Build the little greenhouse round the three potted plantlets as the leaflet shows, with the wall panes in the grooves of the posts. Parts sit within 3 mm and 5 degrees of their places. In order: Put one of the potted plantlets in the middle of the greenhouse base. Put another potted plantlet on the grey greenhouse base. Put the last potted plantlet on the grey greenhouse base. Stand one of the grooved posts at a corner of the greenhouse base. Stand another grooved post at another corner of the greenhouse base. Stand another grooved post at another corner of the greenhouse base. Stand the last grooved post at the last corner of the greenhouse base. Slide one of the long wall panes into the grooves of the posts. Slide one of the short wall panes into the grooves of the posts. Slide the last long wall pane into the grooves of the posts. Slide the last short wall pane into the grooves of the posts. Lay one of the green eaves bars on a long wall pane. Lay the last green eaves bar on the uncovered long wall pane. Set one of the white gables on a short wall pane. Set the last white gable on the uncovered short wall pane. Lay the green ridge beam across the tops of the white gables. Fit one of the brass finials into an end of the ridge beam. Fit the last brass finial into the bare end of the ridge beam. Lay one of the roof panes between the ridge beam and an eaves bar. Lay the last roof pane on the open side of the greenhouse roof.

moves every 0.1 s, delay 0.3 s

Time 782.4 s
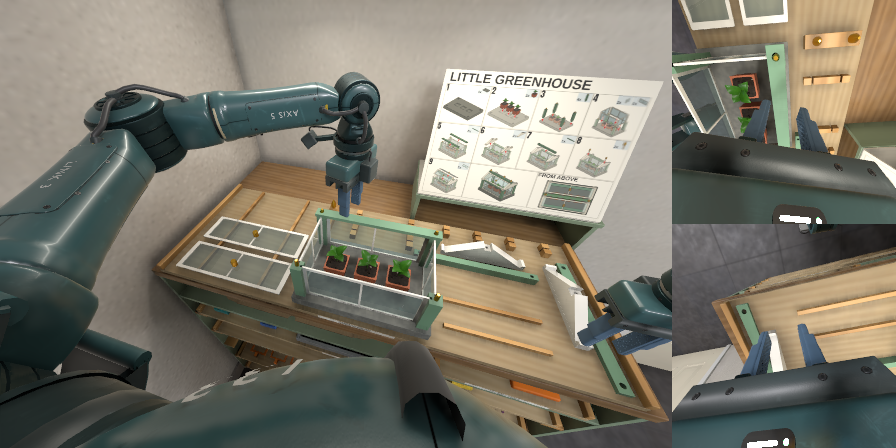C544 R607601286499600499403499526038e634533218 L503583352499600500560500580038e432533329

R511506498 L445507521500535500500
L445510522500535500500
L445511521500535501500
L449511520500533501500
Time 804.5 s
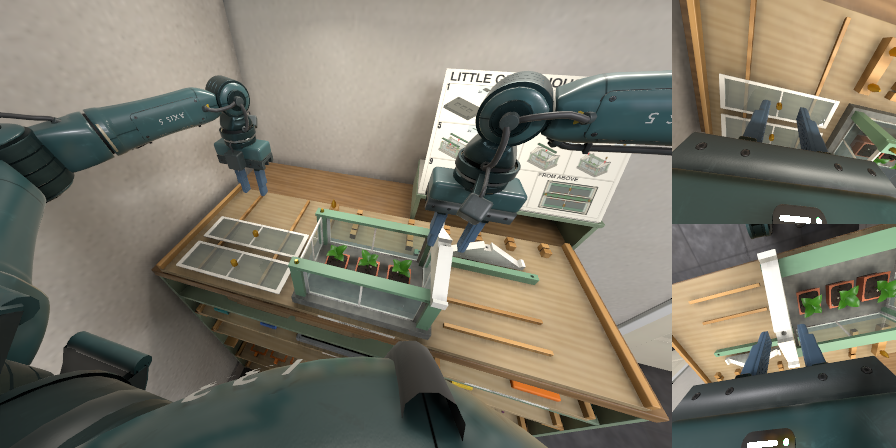C544 R547576319499600500404500526037e606509275 L447589373499600500596501473038e400537315

R539506523500461500500
R543511525500456500500
R543519525500456499500e509519499
R540527523500459499500e506518501
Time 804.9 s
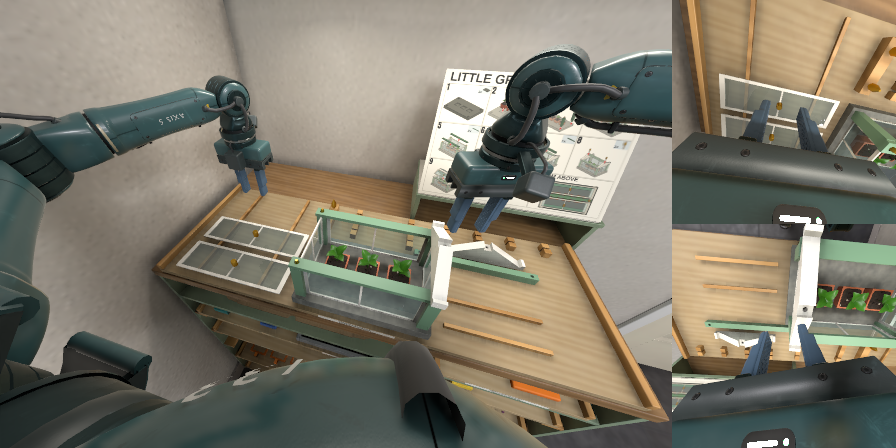C544 R557572325499600500400499490037e609511272 L447589373499600500596501473038e400537315

R536534521500463500500
R532538519501466500500
R530539518501468500500
R528537517501470499500
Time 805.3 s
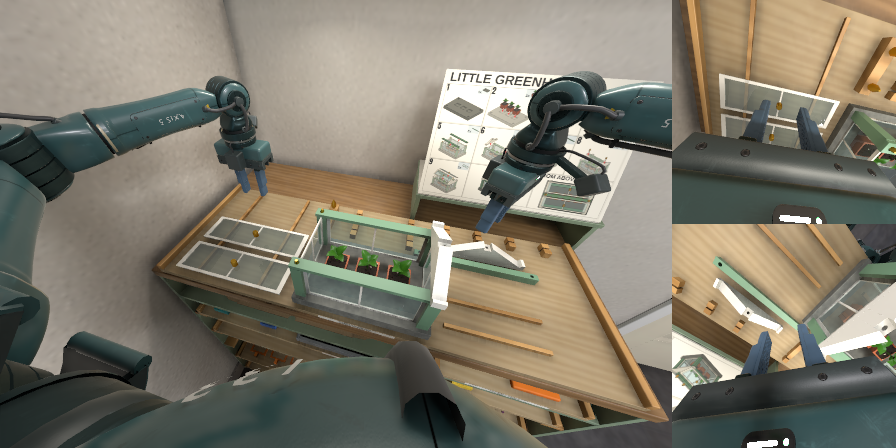C544 R575582335500600499425499434037e613520272 L447589373499600500596501473038e400537315

R522530514501476499500
R515521510501483500500
R508510505500491500500
hold
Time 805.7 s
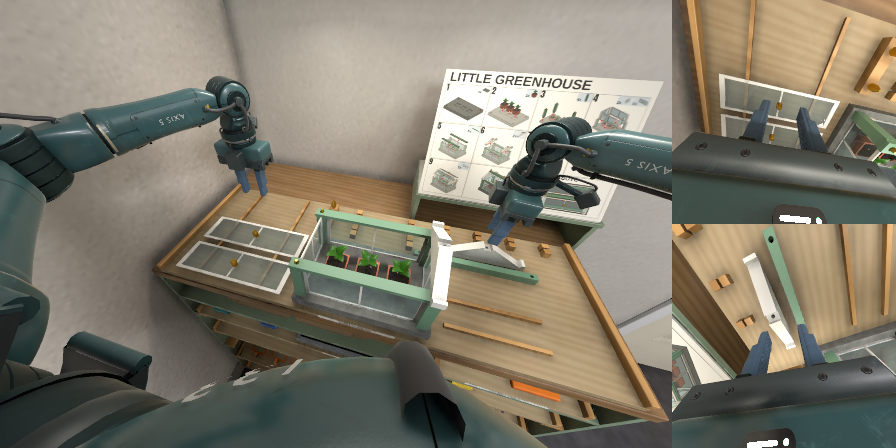C544 R588598343500600499462499408037e614530274 L447589373499600500596501473038e400537315

hold
hold
R500507500
R500515500
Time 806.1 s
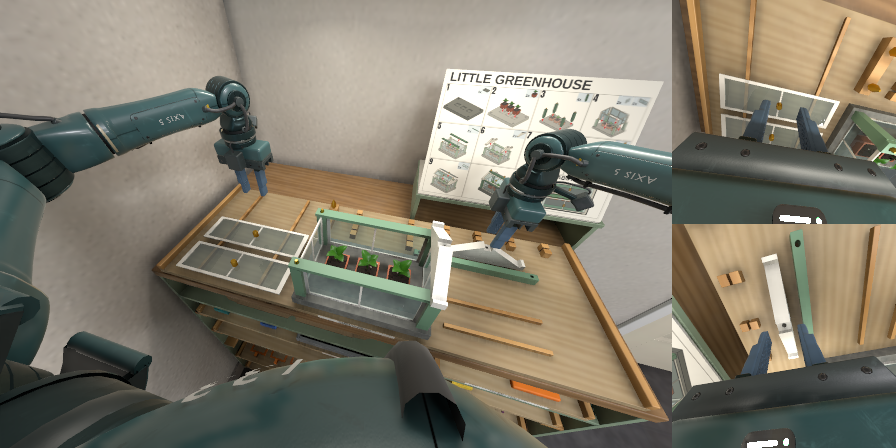C544 R591602345500600499473499404037e613533275 L447589373499600500596501473038e400537315

R500521499500500499500
R500521500
R499518500
R500513500
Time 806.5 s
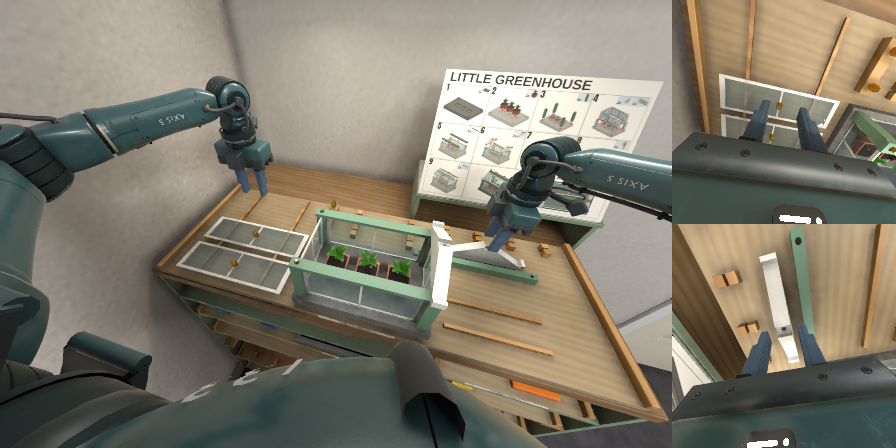C544 R591606345500600499473499404037e613535275 L447589373499600500596501473038e400537315

R500507500
hold
hold
hold
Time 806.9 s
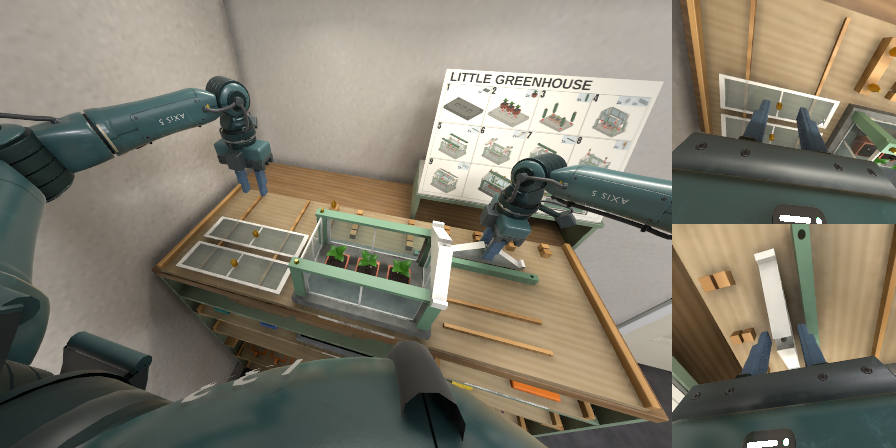C544 R591613344501600499473499404037e612538276 L447589373499600500596501473038e400537315

R500500500500500500463
hold
hold
hold
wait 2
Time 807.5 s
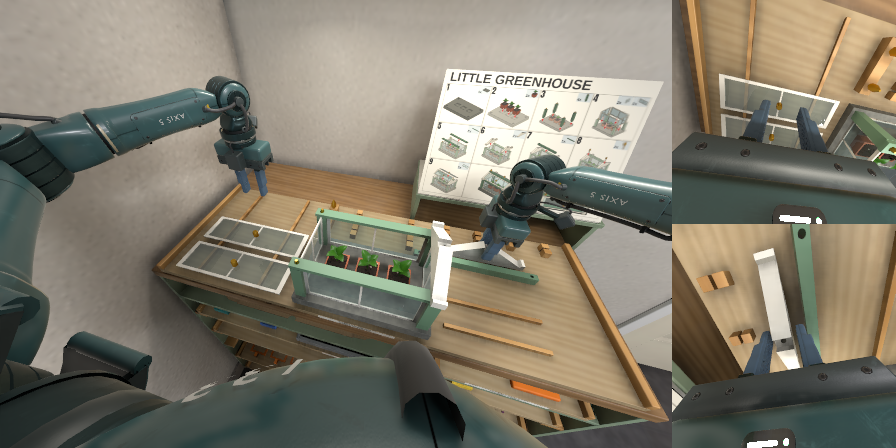C544 R591614344501600499473499404028e612538276 L447589373499600500596501473038e400537315

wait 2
R500487500
R500472500
R500456500e502477496
R499446500e501473495
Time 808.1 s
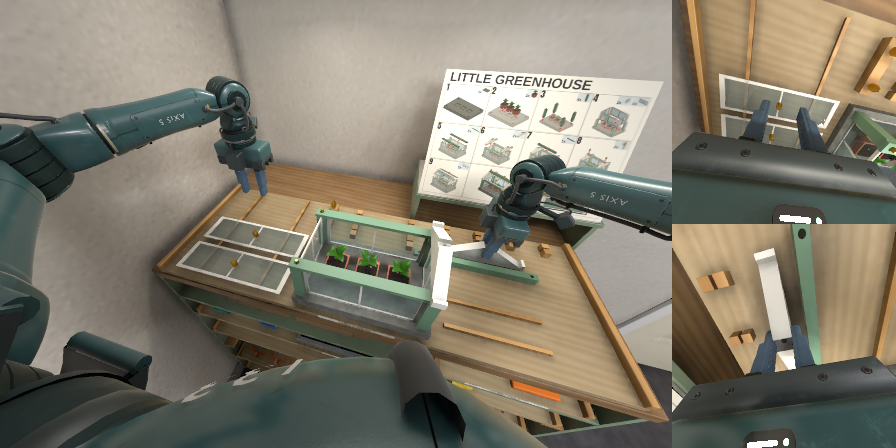C544 R591614344501600499473499404021e612538276 L447589373499600500596501473038e400537315

R494441499500497500500e499473496
R486443498500494501500e496475499
R472450498500488501500
R460459497500483500500
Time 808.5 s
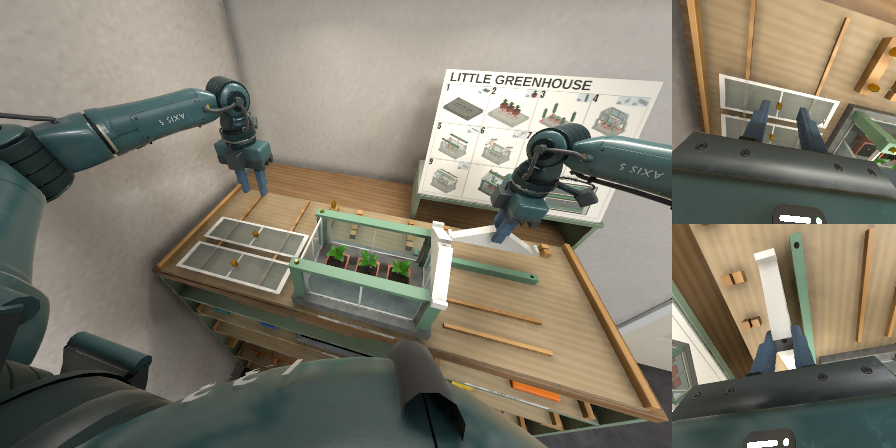C544 R591596345501600500473500404021e613530275 L447589373499600500596501473038e400537315

R450468497500479499500
R446475496499476500500
R443483495499475500500
R441490496500475500500
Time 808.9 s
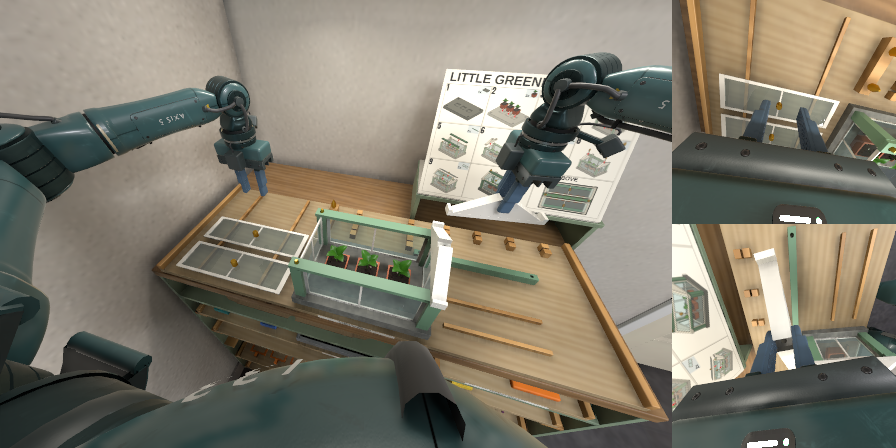C544 R580575344500600500489500401021e610520275 L447589373499600500596501473038e400537315

R440497496500474501500e472495518
R440503495500474501500e470497518
R441506495500474500500
R440508496500474500500
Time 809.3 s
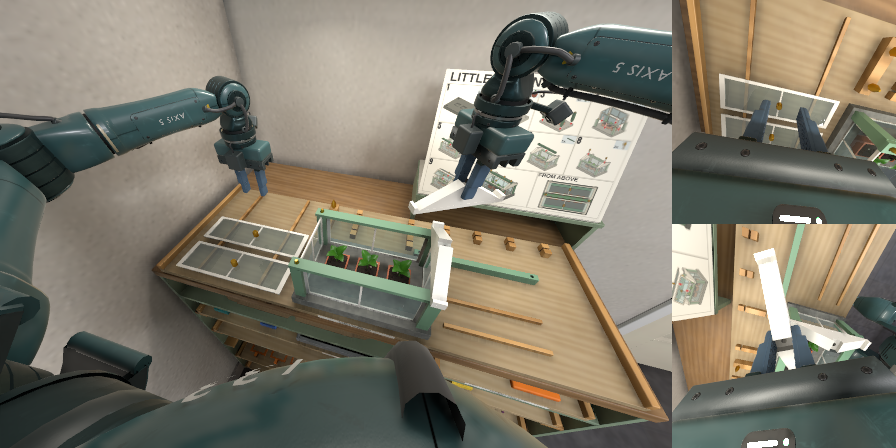C544 R555566342501600500526500403021e600516283 L447589373499600500596501473038e400537315

R440509496500474500500
R440509495500475500500
R441508495500475501500
R441508495500474501500
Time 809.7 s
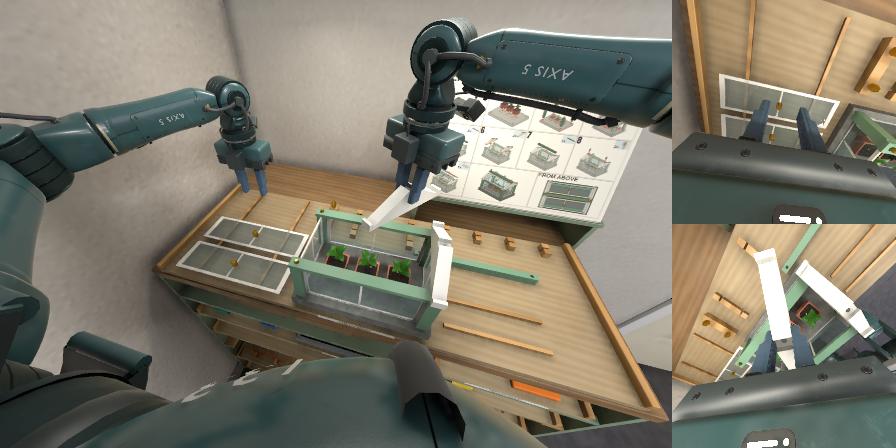C544 R529568340500600499561499421021e585516291 L447589373499600500596501473038e400537315

R444508496501476500500
R450508496501479500500
R466510497500485501500
R481511499500491501500
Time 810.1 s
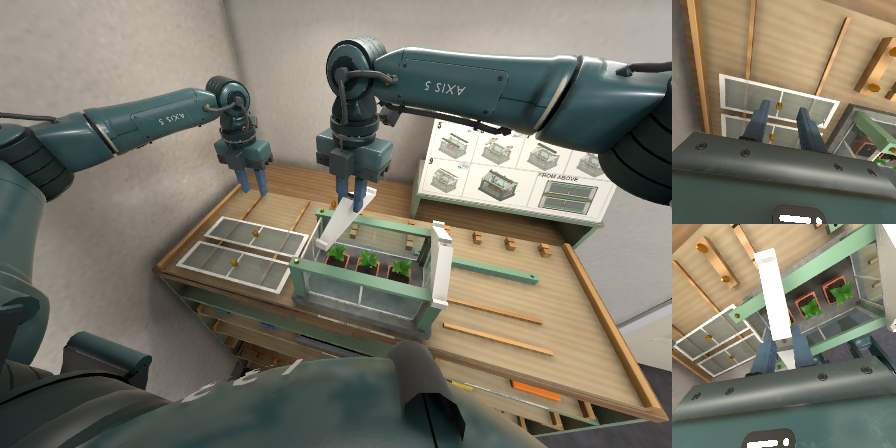C544 R503572338500600499587499450021e565519297 L447589373499600500596501473038e400537315

R493507500
hold
hold
hold
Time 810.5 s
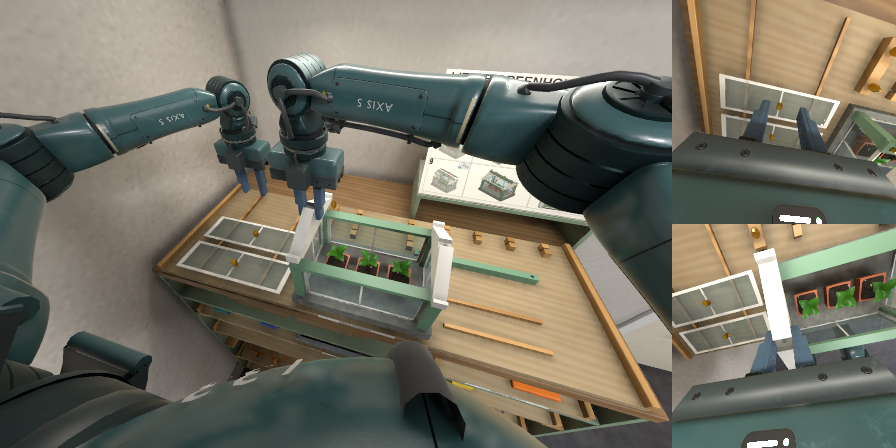C544 R488576337500600500596500472021e552522298 L447589373499600500596501473038e400537315

R500504500
R500508500
R501508500
R501506500501500500500
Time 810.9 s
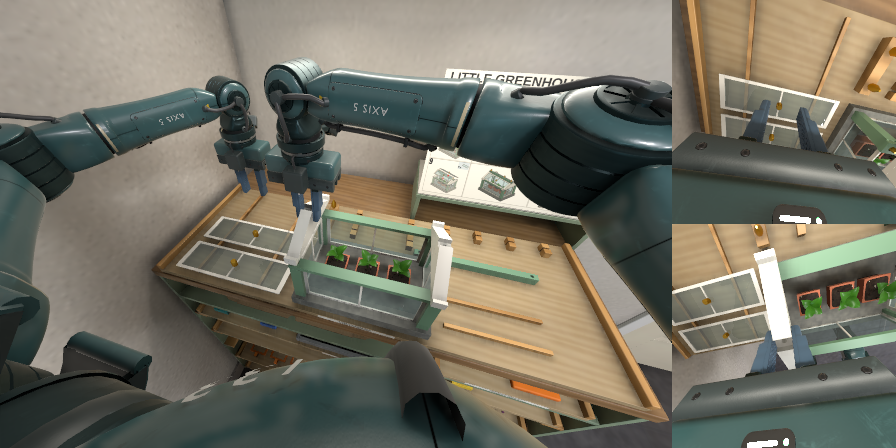C544 R487577337500600500596500473021e551523298 L447589373499600500596501473038e400537315

R500504500
R499504500
R500504500
R500504500
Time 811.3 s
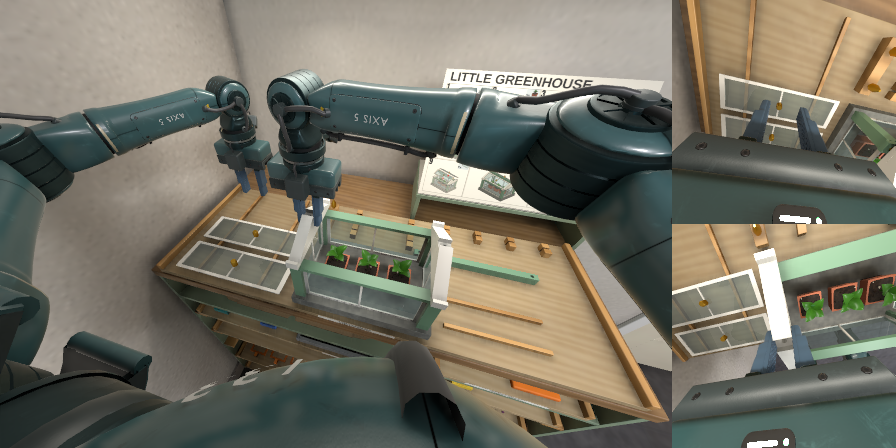C544 R487580337500600501596500472021e552524298 L447589373499600500596501473038e400537315

hold
hold
hold
R500501500500500500516
hold
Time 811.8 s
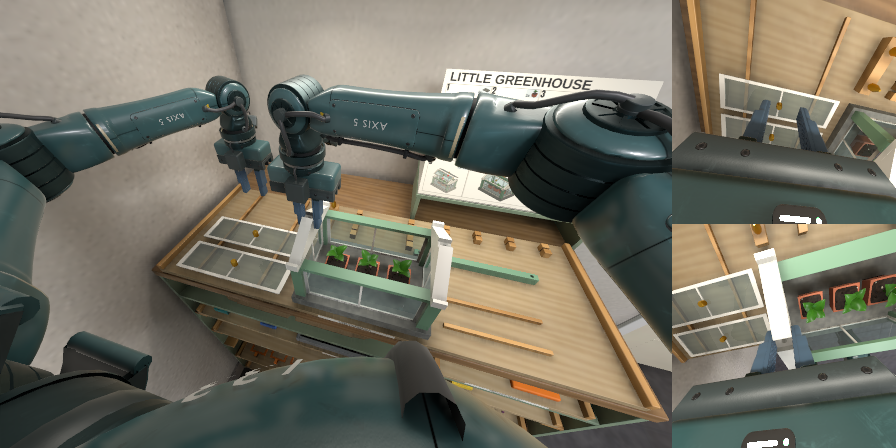C544 R487581337500600500596500473021e552525299 L447589373499600500596501473038e400537315

R500501500
hold
hold
hold
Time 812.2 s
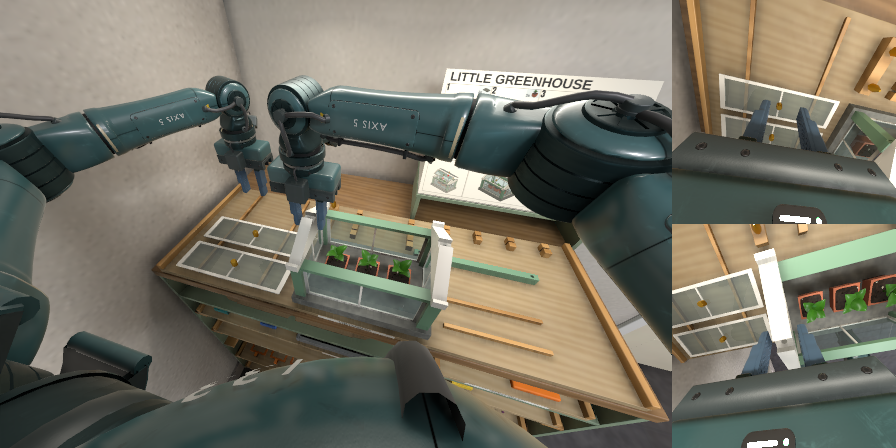C544 R487582336500600500596500473037e552525298 L447589373499600500596501473038e400537315

R500489500500500500495
R501478500
R506475500500503500500
R515479500500507500500
R529487500500514500500
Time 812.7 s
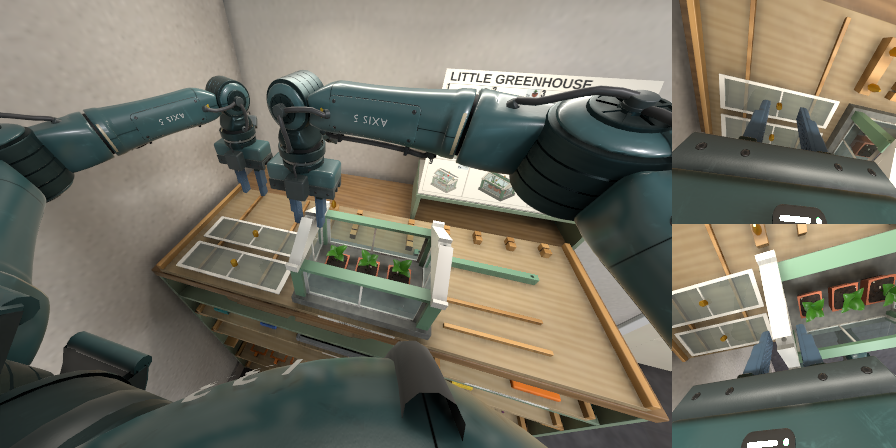C544 R487579336500600500596500472032e552524298 L447589373499600500596501473038e400537315

R541494500500519500500e537490496
R550498501499523500500
R554498501499526500500
R555498500499527500500
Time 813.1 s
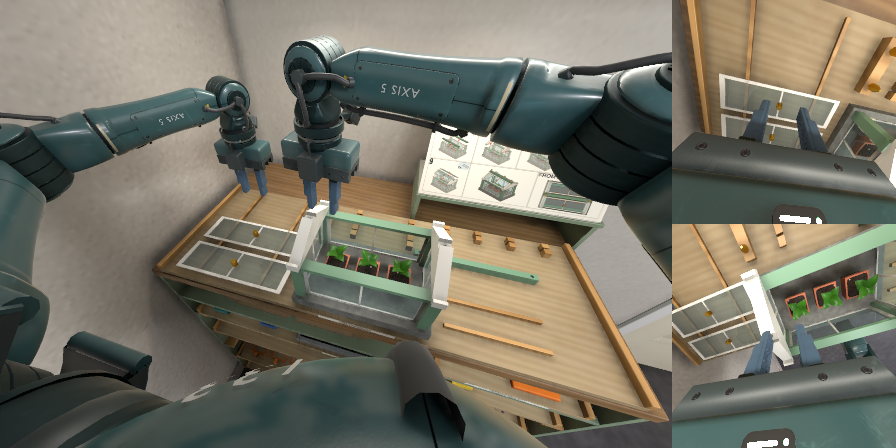C544 R496571337500600501591500458032e558519297 L447589373499600500596501473038e400537315

R556497500500527500500
R557498500500526500500
R556499500499526500500
R555503500499526499500
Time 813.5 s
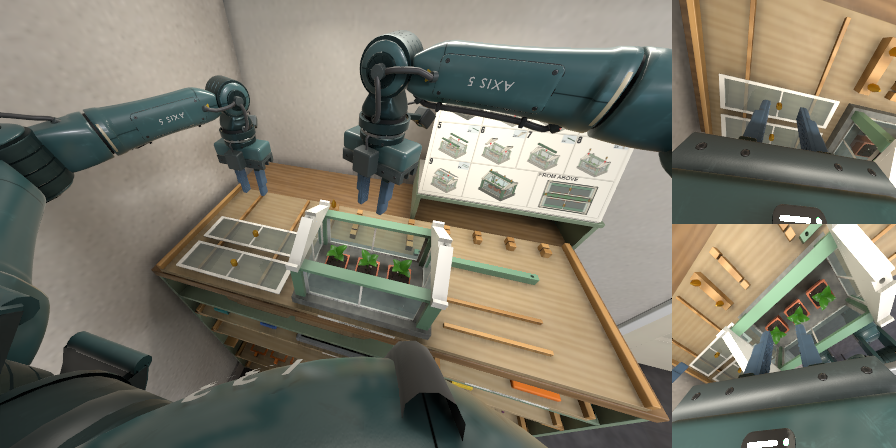C544 R520570337500600500568500427032e578517294 L447589373499600500596501473038e400537315

R555508501500526499500e533502480
R553515501500525500500e531503479
R550522500500524500500
R546530500500522500500
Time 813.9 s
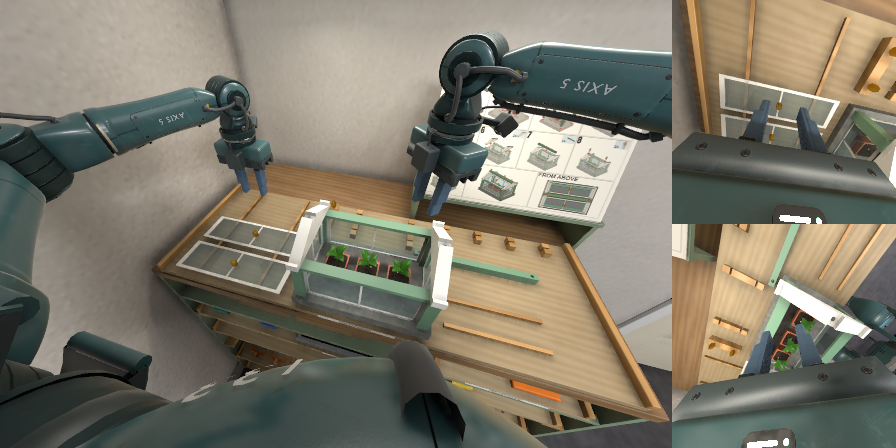C544 R544571337500600500535500406032e595517286 L447589373499600500596501473038e400537315

R543535501500520500500
R540539501500519500500
R537541500500518500500
R531541500500515500500
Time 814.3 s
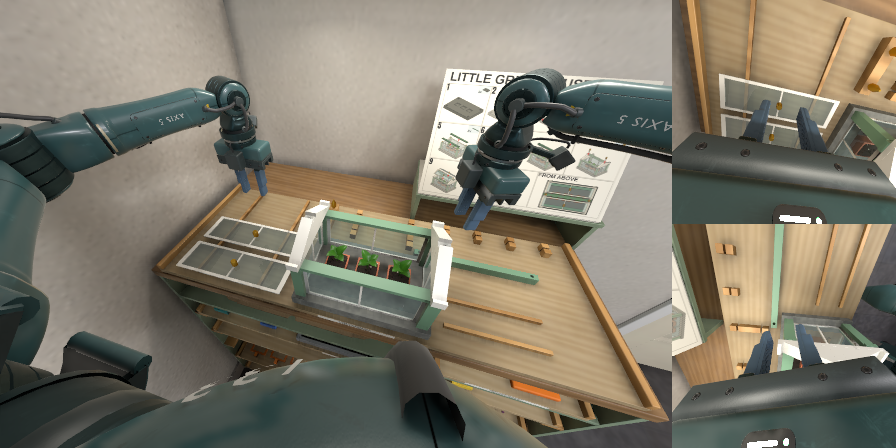C544 R565582337500600500500500400032e608520278 L447589373499600500596501473038e400537315

R524540500500511500500
R513533500500506500500
R505525500
R501514501
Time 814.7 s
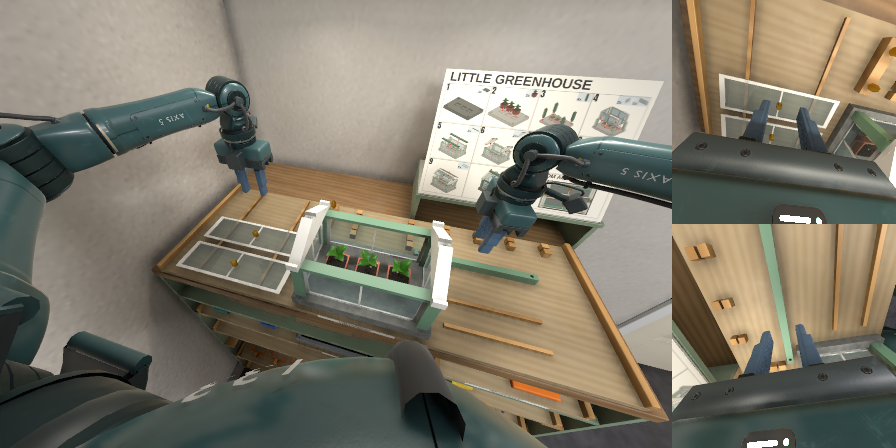C544 R580599337499600499476499403032e615529273 L447589373499600500596501473038e400537315

hold
hold
hold
hold
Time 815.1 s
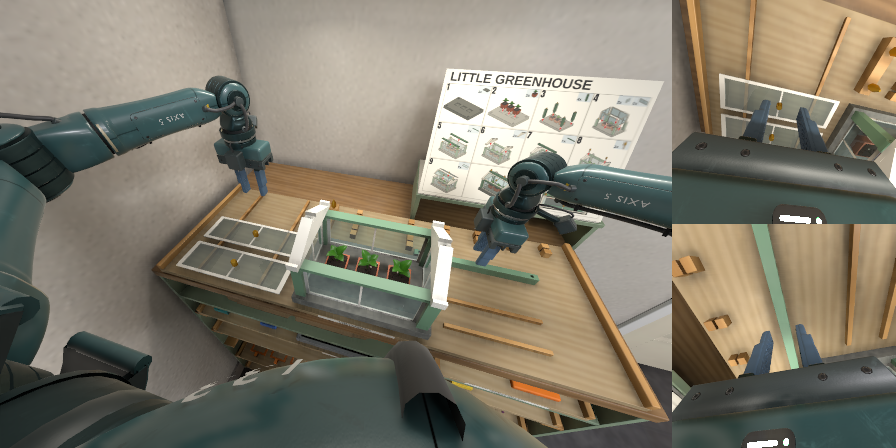C544 R582609337500600499473499404032e615535273 L447589373499600500596501473038e400537315

R499507499500501500500
R499515499
R500520500
R501521500
R500518500e498506503
R500513500e498503503
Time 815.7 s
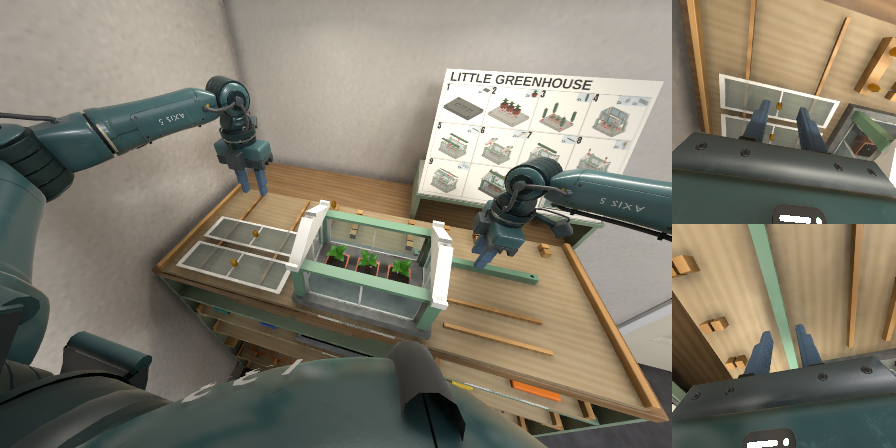C544 R582612337500600499472499404032e615536273 L447589373499600500596501473038e400537315

R500506500
hold
hold
R500500500
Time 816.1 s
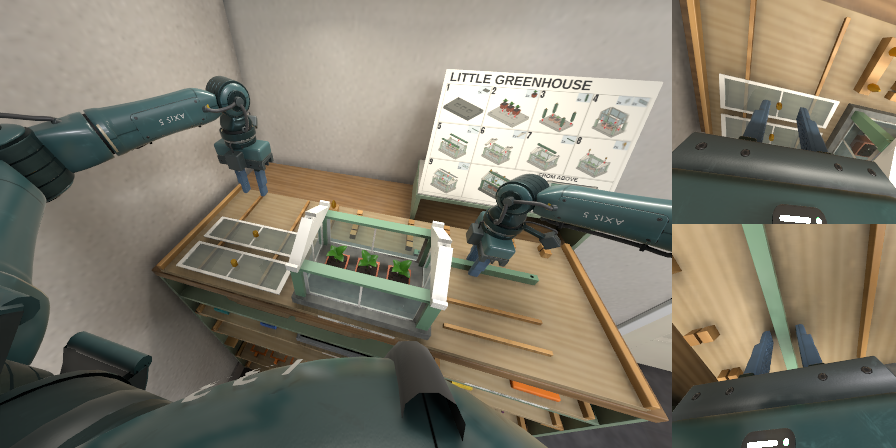C544 R582619337500600499472499404032e614539274 L447589373499600500596501473038e400537315

R500500500500500499468
hold
R499500500500500500500
hold
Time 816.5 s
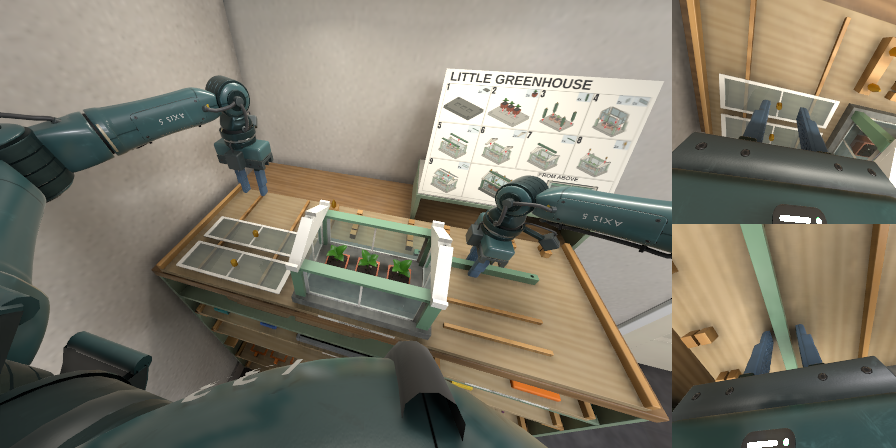C544 R582620337500600499472499404032e614539274 L447589373499600500596501473038e400537315

R500500500
hold
hold
hold
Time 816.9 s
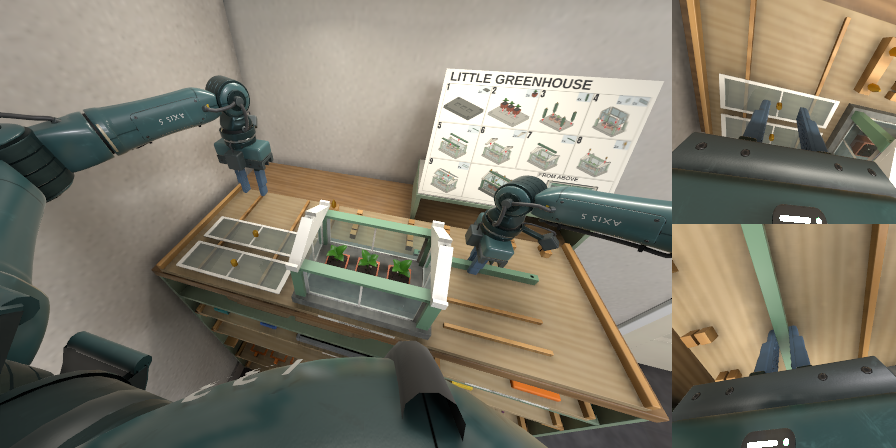C544 R582620337500600499472499404015e614539275 L447589373499600500596501473038e400537315

R500488500
R500474500
R500458500
R500448500
R500442501
R498443500
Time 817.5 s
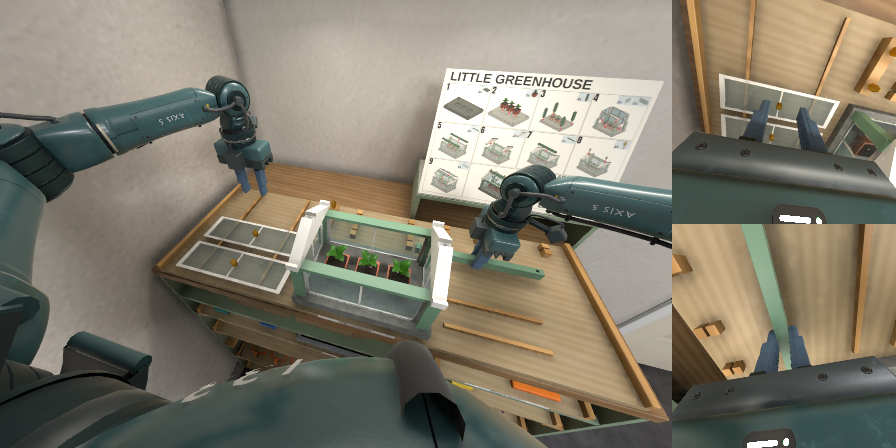C544 R582612337500600500472500404015e615537274 L447589373499600500596501473038e400537315

R492444498e496473498
R482448497501500500500e493473500
R467459496502500499500
R455470494503500499500
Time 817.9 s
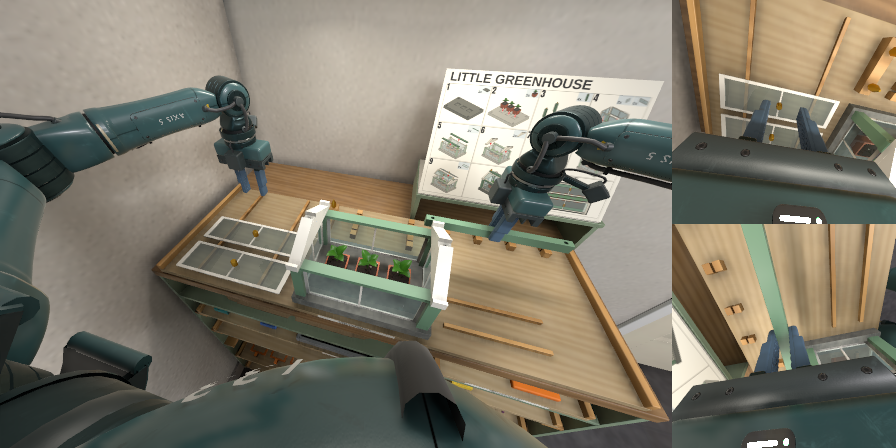C544 R581588337500600500472500404015e616527271 L447589373499600500596501473038e400537315

R447481493504500499500
R445489492504500499500
R444495492504499499500
R443499492504499499500e472489519
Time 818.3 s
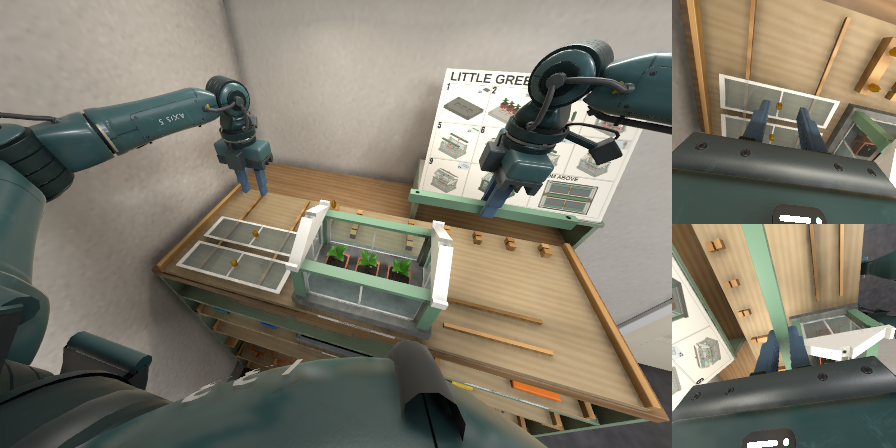C544 R566571335501600504472504404015e611517273 L447589373499600500596501473038e400537315

R442501492504500499500e468488519
R443501492504500499500
R447501493504500499500
R454502494504500500500
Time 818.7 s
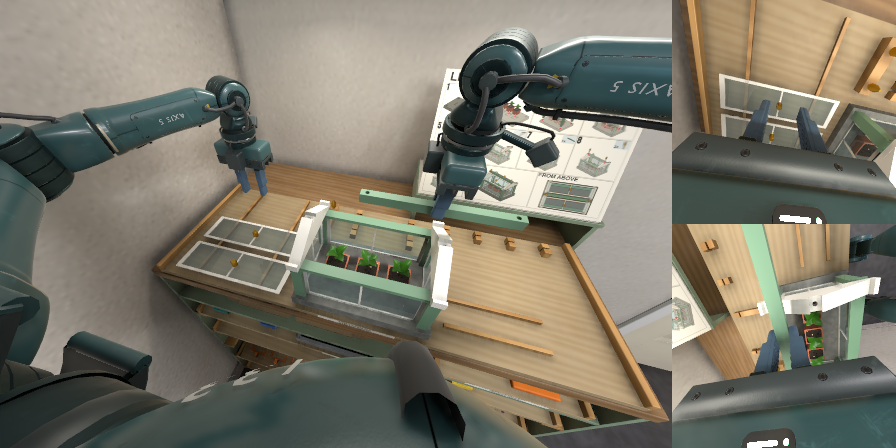C544 R541569331504599510473510404015e601512280 L447589373499600500596501473038e400537315

R468505496
R482508497501500500500
R493507499
hold
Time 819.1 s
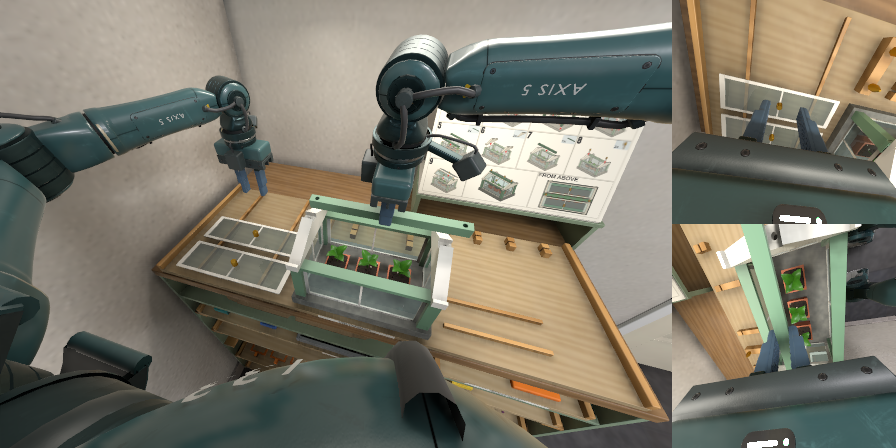C544 R520570328505599516473516405015e586508287 L447589373499600500596501473038e400537315

hold
hold
R501502499
R501505498
R501506499
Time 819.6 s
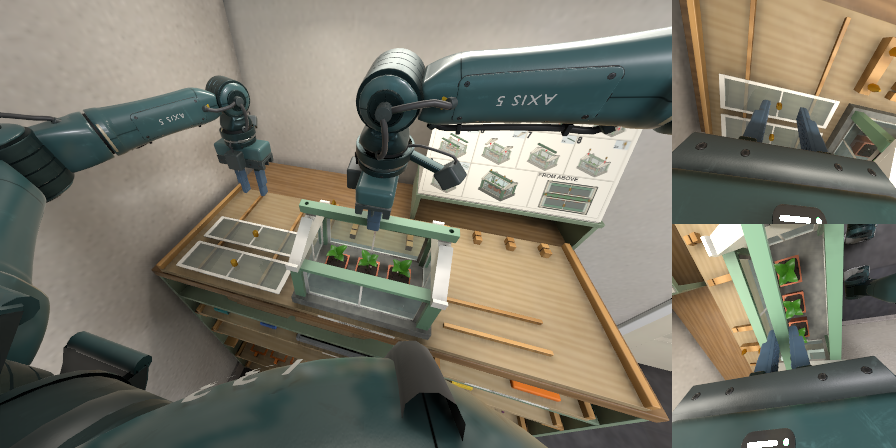C544 R517572328505599516472517405015e582509289 L447589373499600500596501473038e400537315

R501504500
R500502500
R500501499
R499501498
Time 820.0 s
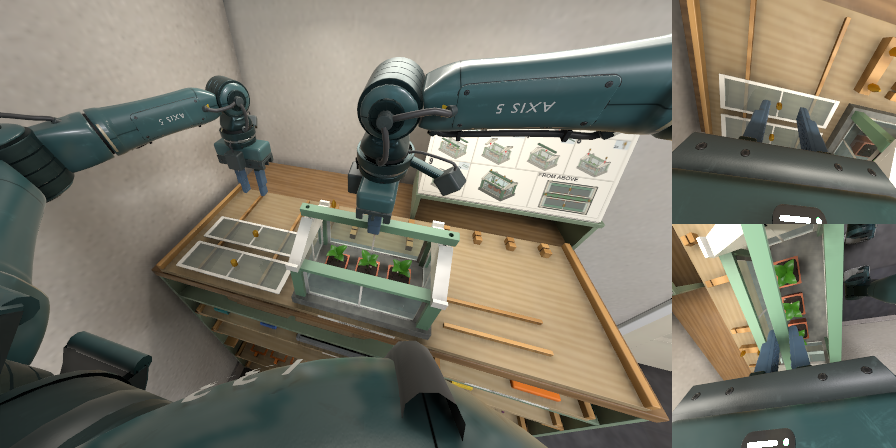C544 R517574328505599516472517405015e582510289 L447589373499600500596501473038e400537315

hold
R500501499497500501500
R500501499494500502500
R500502500492500502500
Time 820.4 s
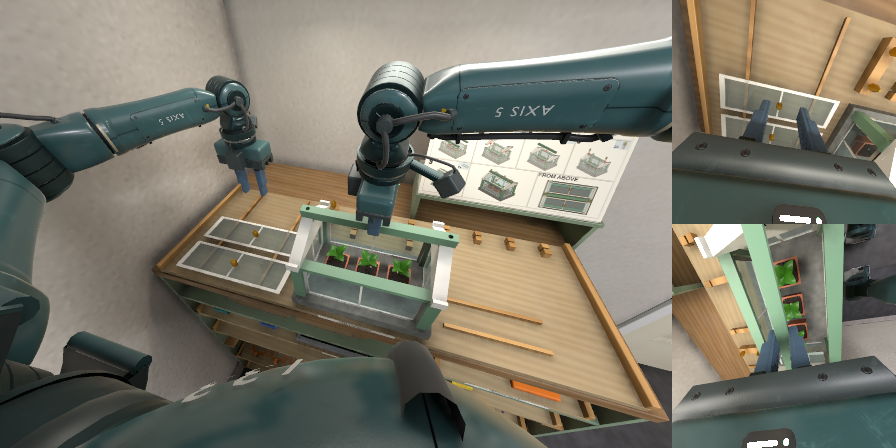C544 R517575327505599516473517405015e582510290 L447589373499600500596501473038e400537315

R500503501491500503500
R500504501492500502500
R500504501494500502500
R500503500
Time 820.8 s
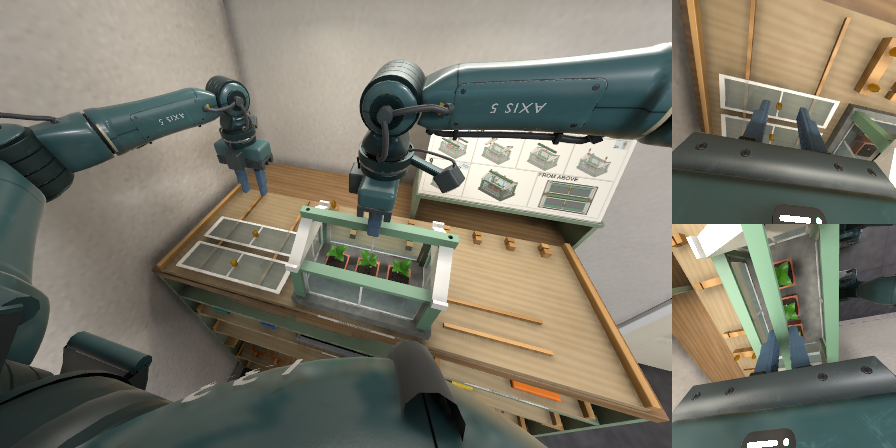C544 R517575327502600507472507404015e582512290 L447589373499600500596501473038e400537315

hold
R500501500
hold
hold
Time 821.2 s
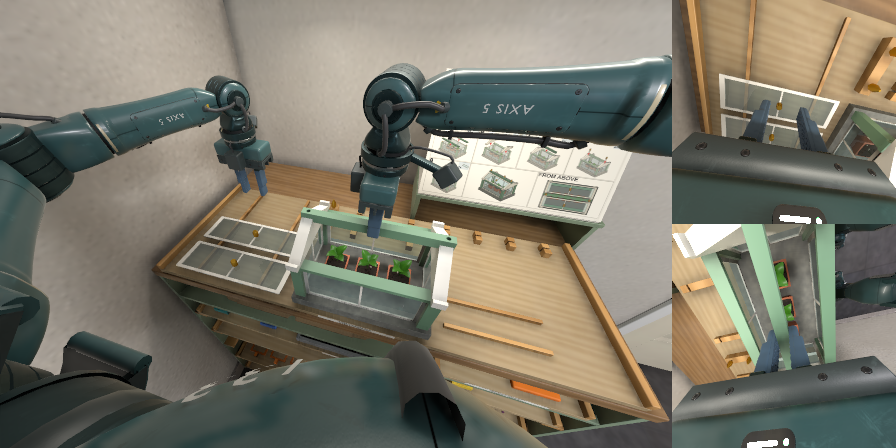C544 R517577327500600499472499404015e582515292 L447589373499600500596501473038e400537315

hold
hold
R500501500500500500517
hold
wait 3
